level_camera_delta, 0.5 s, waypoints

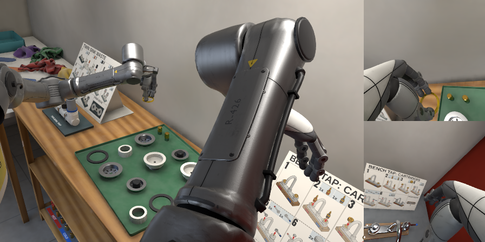R 176 354 446, 0 100 0, 99 0 14, 104, tips 9 -10 133, 25 112 135, 7 113 135, -11 113 131. L -106 613 1218, 1 100 1, -29 1 -96, 28, tips 14 -26 134, 26 -67 136, 7 -72 136, -11 -46 61. Base. Camera 843, 3 51 86, 100 -5 0

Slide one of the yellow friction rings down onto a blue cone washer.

R500500500500500500500 L348453615500467500486t501489498i499504498m500505498r500501501 B500500500
